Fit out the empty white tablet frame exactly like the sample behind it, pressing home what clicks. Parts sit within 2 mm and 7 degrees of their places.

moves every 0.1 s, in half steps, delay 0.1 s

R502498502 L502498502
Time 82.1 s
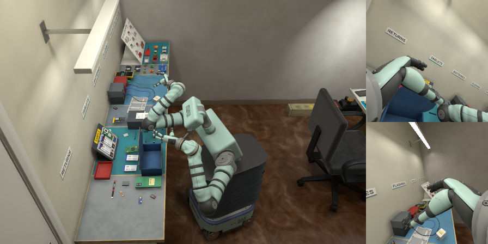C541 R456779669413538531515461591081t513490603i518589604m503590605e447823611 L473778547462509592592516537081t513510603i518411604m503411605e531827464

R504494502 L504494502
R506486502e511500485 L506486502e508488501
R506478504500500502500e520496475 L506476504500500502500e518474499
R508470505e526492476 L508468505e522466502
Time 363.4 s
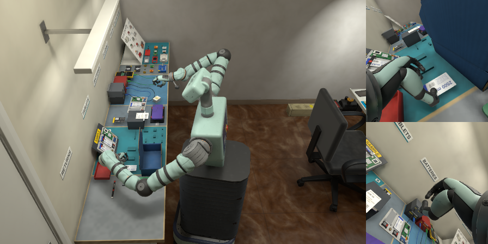C541 R455795674446583515416445499000t515530590i515549592m506537563e565741678 L417852552539592501502501400034t513493593i512429593m506463562e453815481

L499502498
L502500499500500500500
L502498499
hold
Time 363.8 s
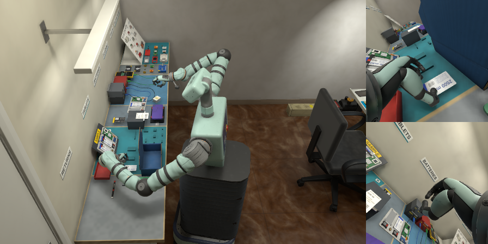C541 R455795674446583515416445499000t515530590i515549592m506537563e565741678 L416853552539592501502500400034t513493593i512429593m506463562e453815482

hold
hold
hold
L501498496
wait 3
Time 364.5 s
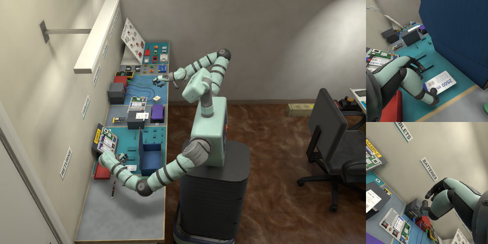C541 R455795674446583515416445499000t515530590i515549592m506537563e565741678 L416853552539592501502500400034t513493593i512429593m506463562e453815482

L511508490498498501500
L520518485
L517520488500498500500
L511518494
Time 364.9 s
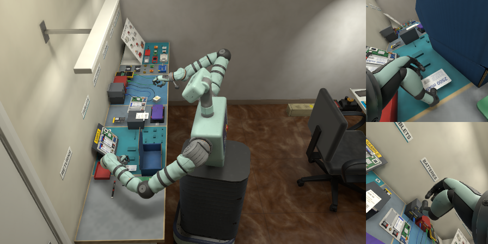C541 R455795674446583515416445499000t515530590i515549592m506537563e565741678 L419856550539592501503499400034t513493593i512429593m506463562e455817480

L508516499
L506512500
L504508499
L501504497
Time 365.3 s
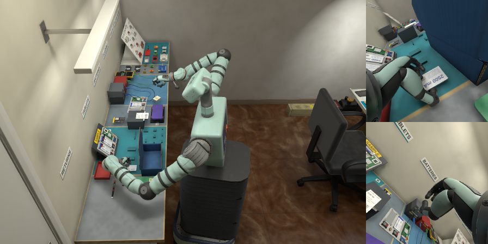C541 R455795674446583515416445499000t515530590i515549592m506537563e565741678 L420860550539592501503500400034t513493593i512429593m506463562e457819479

hold
hold
L502498499
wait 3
Lt500494498i501505499
hold
